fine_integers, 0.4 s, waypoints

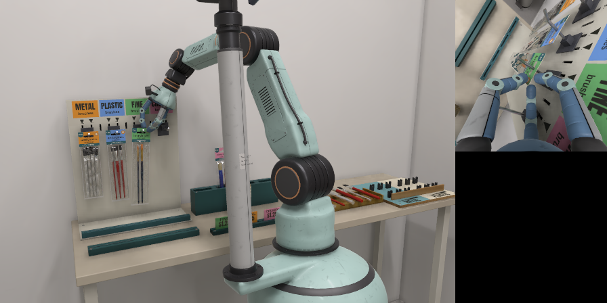R 538 233 1232, 17 48 -86, 98 -1 18, 13, tips 0 -15 147, 12 7 147, -13 7 146. Base. Camera -741 577 1410, 87 -44 -20, -46 -89 -1
53838,23285,123225,-19691,-20416,-6974,1314,0,-1479,14677,1225,739,14656,-1256,747,14644,0,0,0

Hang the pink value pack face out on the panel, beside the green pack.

53848,23080,123726,-19690,-20415,-6975,1799,0,-1934,14677,1694,993,14664,-1664,1006,14647,-1,0,0
